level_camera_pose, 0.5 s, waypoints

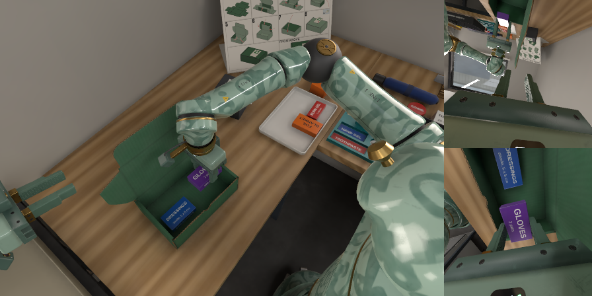R -57 613 352, 1 100 1, -73 0 68, 47. L -301 444 231, 67 24 70, -73 1 69, 30. Base. Camera 724, -2 82 57, 100 2 0
R486653338501600501427500568047 L425611308567524570427501569030 B500500500

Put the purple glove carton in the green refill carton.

R483658337499600500427500569042
